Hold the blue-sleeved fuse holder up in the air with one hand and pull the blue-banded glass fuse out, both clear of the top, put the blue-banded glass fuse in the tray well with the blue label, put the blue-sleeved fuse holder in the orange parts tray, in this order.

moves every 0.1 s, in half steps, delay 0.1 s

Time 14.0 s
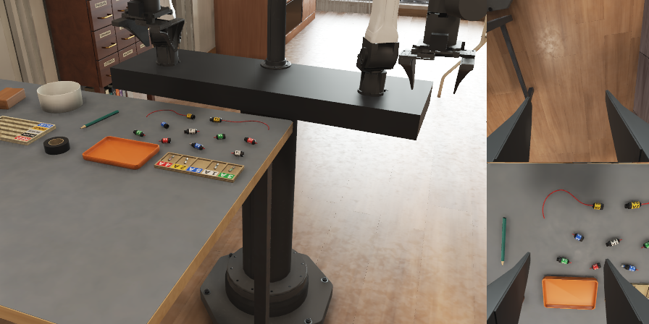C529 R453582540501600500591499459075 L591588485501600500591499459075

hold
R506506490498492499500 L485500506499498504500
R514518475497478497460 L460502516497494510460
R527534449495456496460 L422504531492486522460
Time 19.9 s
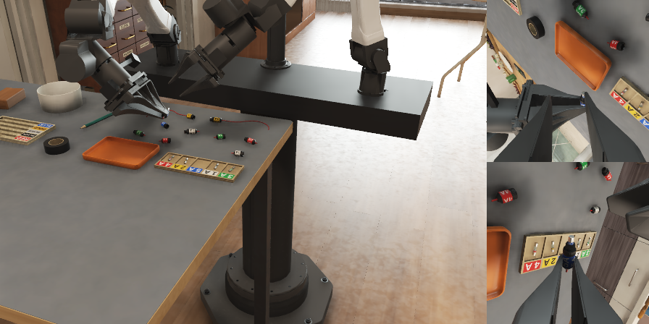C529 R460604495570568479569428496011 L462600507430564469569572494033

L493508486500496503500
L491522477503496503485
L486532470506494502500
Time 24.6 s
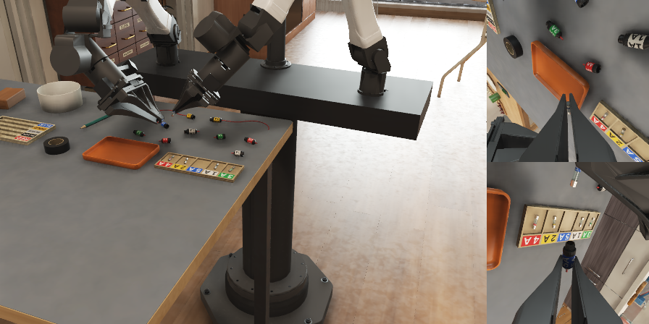C529 R457603486567568470572431503011 L462612506435573479575566498004

R430528512531526553500 L576508447488526437500
R426536529536530559500 L587520443490530428500
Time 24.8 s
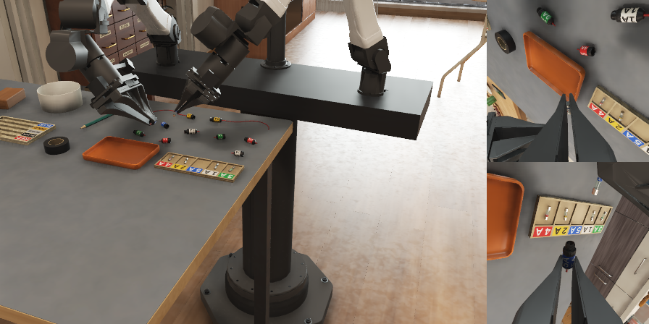C529 R453603484560574469578437499011 L464610501439577478579561493004

R424542543536532562500 L600534443493532421500
R423546548535534564500 L603540446496534418500
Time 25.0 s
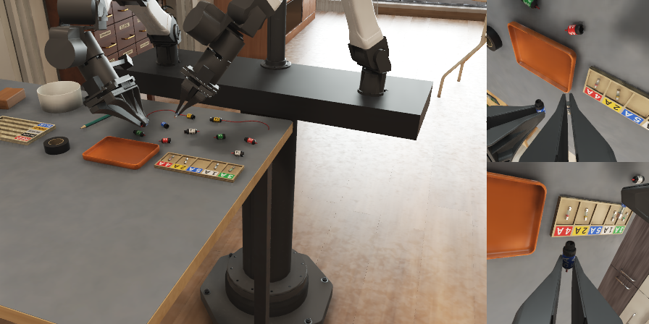C529 R449606486548583472584448490011 L466609495448583478586550486004

R424542546531534566500 L599540448499534421500
R429542537524534565500 L587542456501532425500
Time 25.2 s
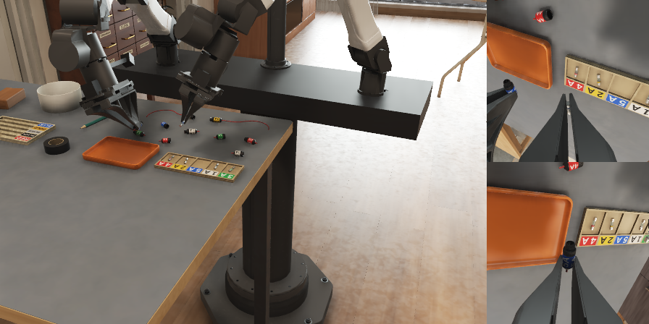C529 R444609489534591476590461480011 L470611489461589479591535480004

R436542527519532561500 L575542467503528434500
R446538514514528554500 L561538481505524444500
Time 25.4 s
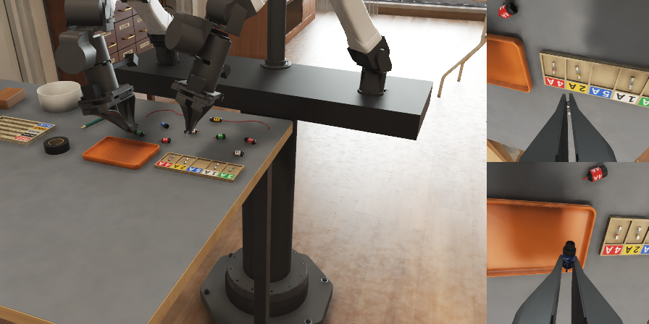C529 R440612492520596481593475472011 L474613484473594480594521474004

R457530498508524543500 L549532494505518457500
R468522491504518532500 L538524501506514468500
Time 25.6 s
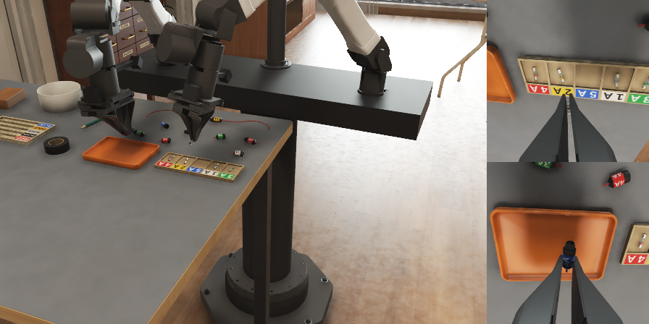C529 R437615494507599484593488466011 L476616482483597481594511469004

R478516492502514523500 L530516505
R487510494 L521510502503506484500
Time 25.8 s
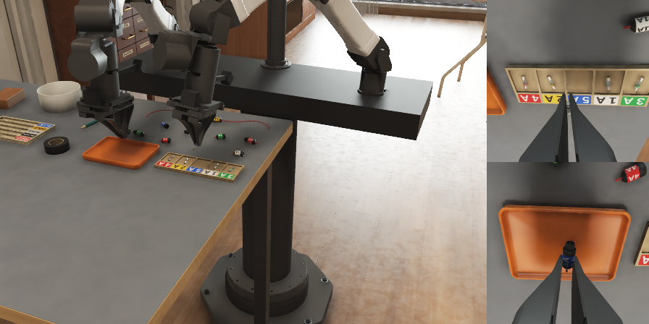C529 R435617493499599485592495462011 L478618482489598483594505466004

hold
hold
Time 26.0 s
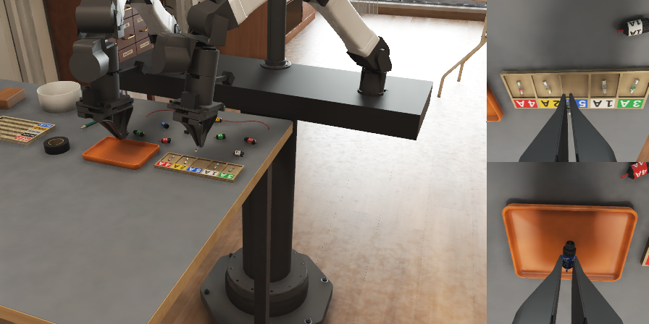C529 R435617493495599486592498460011 L479618482491598484594502465004

hold
L507504501
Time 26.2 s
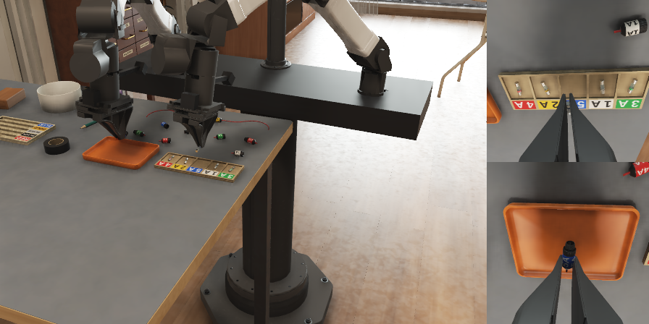C529 R434617493494599486592499460011 L479618482493598484594501465004

L504512498500502497500
L502530494500502500500
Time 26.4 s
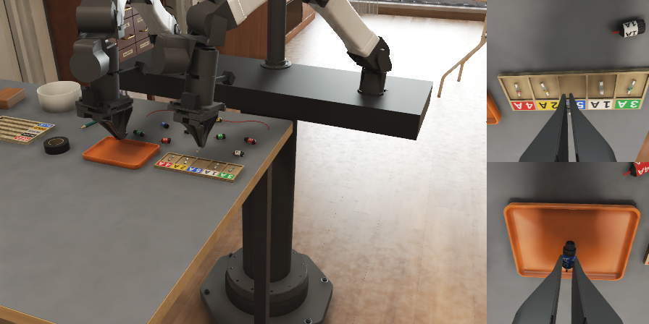C529 R434617493494599486591499460011 L480618482493598484594501465004

L503542490
L500548487500502503500
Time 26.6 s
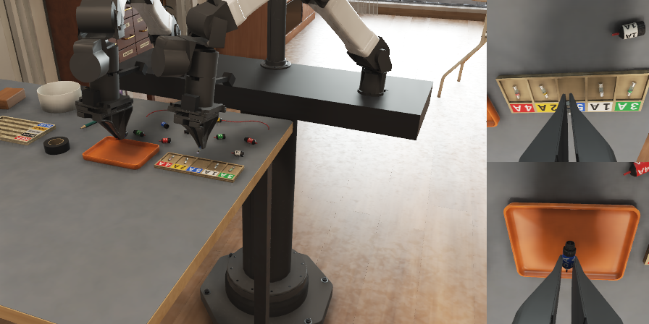C529 R434617493494599486591499460011 L480620482494599484594501465004

L496540486
L492530488
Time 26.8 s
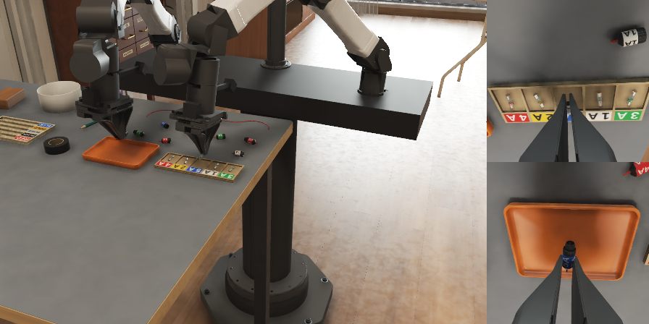C529 R434617493494599486591499460011 L481623482494599485594500465004

hold
hold
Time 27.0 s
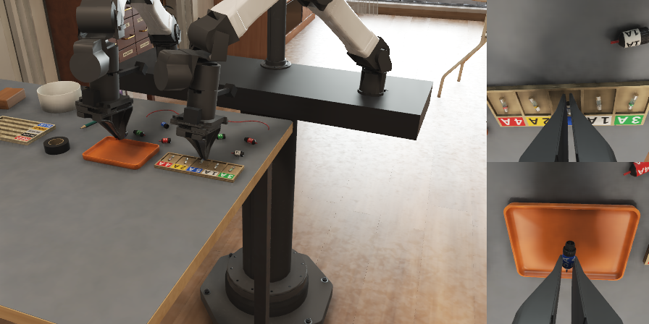C529 R434617493494599486591499460011 L481625481494599485594501465004

hold
hold
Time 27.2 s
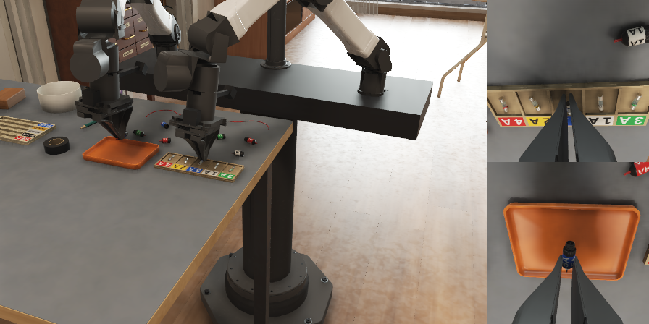C529 R434617493494599486591499460011 L480626480493598484594501465004

hold
L500506500499502502510
L500506500499502502509
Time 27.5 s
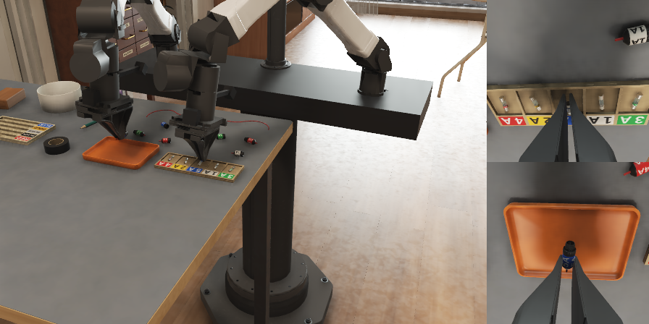C529 R434617493494599486591499460011 L480626480493598484594501465004

hold
hold
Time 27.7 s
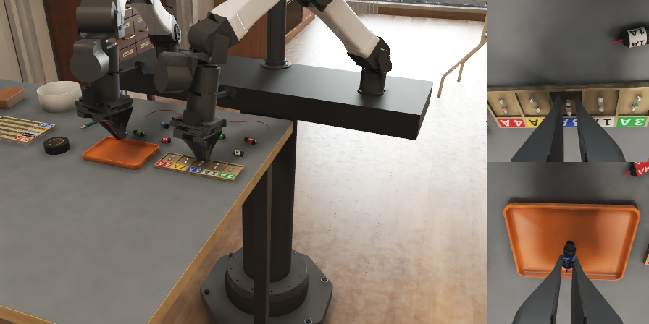C529 R434617493494599486591499460011 L480626481493598484593501465013

R500508497 L498492499
R498516499 L500474500
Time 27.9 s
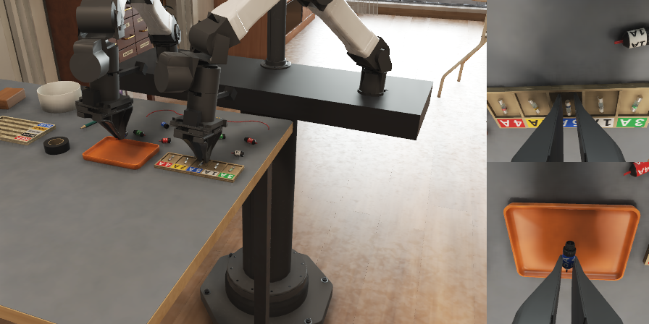C529 R434617493494599486591499460011 L480626481492598484593501465013

R498526499 L509450505
R498540499 L522424514
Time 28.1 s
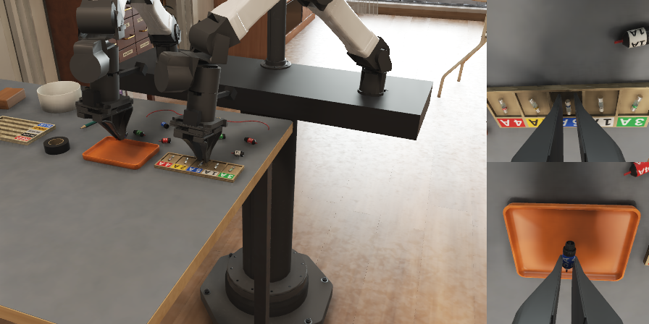C529 R434618493494599486591499460011 L480626480492598483593502464013

R500544494499500502500 L541410526
R499544492 L560412540
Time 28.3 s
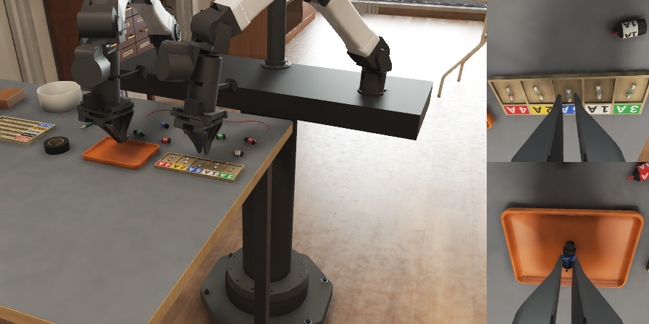C529 R434620494494599487591500460011 L481620481490598482593503464013

R499534489 L568424547
R498524490 L565442547
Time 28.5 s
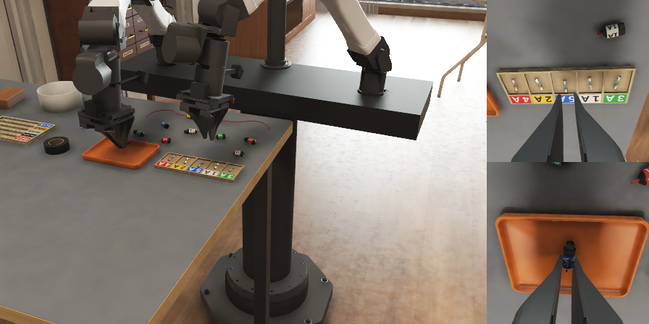C529 R434623494494599487591500460011 L485613483490598482593503464013

L550460537
R498510493
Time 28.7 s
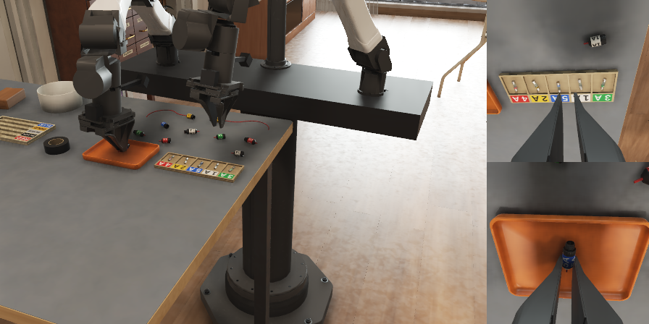C529 R434625493494599486592500460011 L490608487491598483593502464013

L517490511
hold
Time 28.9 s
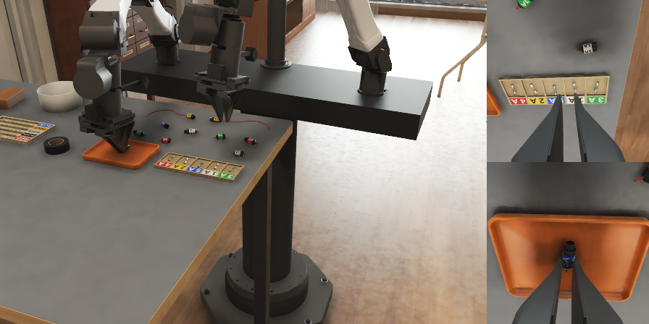C529 R434625493494599486592500460011 L492607488492598483593502464013

hold
R498506496499500502510
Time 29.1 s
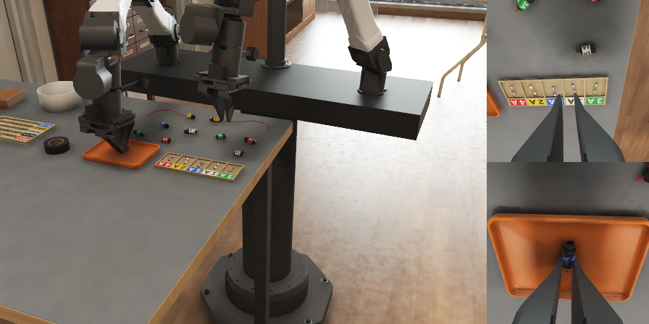C529 R434625493494599486592500460011 L492607489492598483593502464013

R498506496499500502509
hold
